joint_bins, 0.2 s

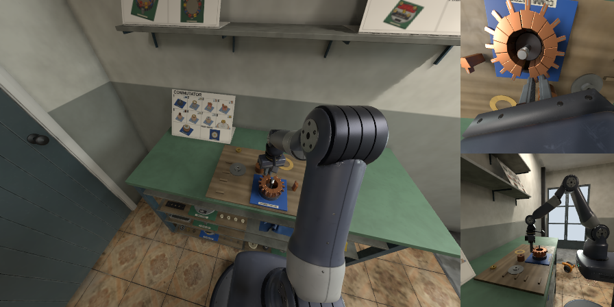R joints -11 37 89 1 54 -11, 501 91 81, 0 1 -100, -37 93 1, 11. Torso joints 513. Base. Camera 20 171 690, 68 15 -72, 22 -98 0

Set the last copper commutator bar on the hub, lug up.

130 121 125 128 139 129 52 128 128 128 128
